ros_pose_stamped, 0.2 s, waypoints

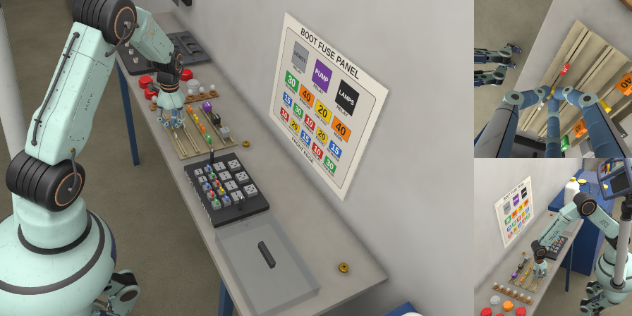R 369 322 924, 1 0 -100, 100 -1 1, 3, tips 0 -12 146, 6 5 145, -6 5 145. Base. Camera 61 -675 1753, 37 63 -69, 89 -44 7
pose: {position: {x: 0.3687, y: 0.3217, z: 0.9239}, orientation: {x: 0.712, y: 0.702, z: 0.004, w: 0.003}}
gripper: {position: 0.0031}
thumb: {thumb_x: 0.0000, thumb_y: -0.0124, thumb_z: 0.1465}
index: {index_x: 0.0064, index_y: 0.0050, index_z: 0.1450}
middle: {middle_x: -0.0064, middle_y: 0.0050, middle_z: 0.1452}
base: {forward: 0.0000, left: 0.0000, turn_left: 0.000}

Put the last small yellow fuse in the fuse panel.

pose: {position: {x: 0.3684, y: 0.2998, z: 0.9449}, orientation: {x: 0.712, y: 0.702, z: 0.003, w: 0.003}}
gripper: {position: 0.0000}
thumb: {thumb_x: 0.0000, thumb_y: -0.0054, thumb_z: 0.1426}
index: {index_x: 0.0010, index_y: 0.0002, index_z: 0.1414}
middle: {middle_x: -0.0009, middle_y: 0.0002, middle_z: 0.1416}
